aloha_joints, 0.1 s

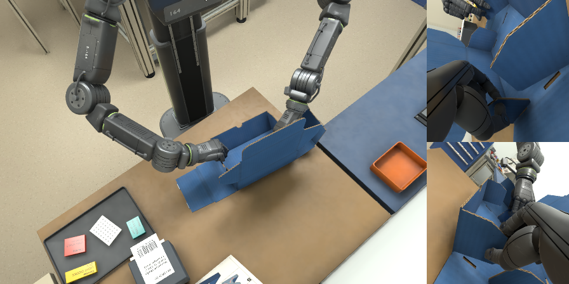R joints 34 41 -47 87 104 -58 -80, 499 -119 57, 14 34 -93, -2 94 34, 0, tips 13 30 104, 21 41 105, 4 41 104, -9 36 47, -18 35 42. L joints 63 42 -92 94 58 -22 -28, 555 87 44, 50 1 -87, -13 99 -7, 0, tips 15 -31 90, 16 -42 92, 5 -38 53, -8 -36 47, -18 -35 43. Torso joints 802. Base. Camera 893 -281 938, -45 17 -88, 45 89 -6
[1.099, 0.738, -1.610, 1.644, 1.004, -0.392, -0.489, 0.00, 0.015, -0.031, 0.090, 0.016, -0.042, 0.092, 0.005, -0.038, 0.053, -0.008, -0.036, 0.047, -0.018, -0.035, 0.043, 0.602, 0.719, -0.815, 1.510, 1.817, -1.007, -1.393, 0.00, 0.013, 0.030, 0.104, 0.021, 0.041, 0.105, 0.004, 0.041, 0.104, -0.009, 0.036, 0.047, -0.018, 0.035, 0.042, 0.802, 0.000, 0.000, 0.000]

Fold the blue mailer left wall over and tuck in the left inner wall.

[1.102, 0.732, -1.617, 1.631, 1.019, -0.387, -0.500, 0.00, 0.020, -0.049, 0.079, 0.021, -0.024, 0.075, 0.005, -0.038, 0.053, -0.008, -0.035, 0.047, -0.018, -0.035, 0.043, 0.659, 0.644, -0.831, 1.345, 1.849, -1.093, -1.421, 0.00, 0.016, 0.051, 0.095, 0.017, 0.030, 0.101, 0.004, 0.037, 0.101, -0.009, 0.036, 0.047, -0.018, 0.035, 0.042, 0.801, 0.000, 0.000, 0.000]
